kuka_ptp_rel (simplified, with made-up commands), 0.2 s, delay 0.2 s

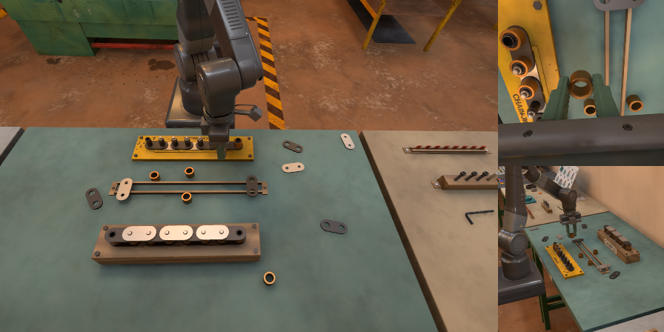R joints -27 20 110 0 50 -64, 396 98 101, 0 0 -100, 100 1 0, 26. Torso joints 441. Base. Camera 837 140 626, -60 5 -80, 2 100 5

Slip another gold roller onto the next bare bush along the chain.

PTP_REL {A1 2.38, A2 -4.29, A3 5.23, A4 0.00, A5 -0.94, A6 -2.38}
GRIP(0.0)
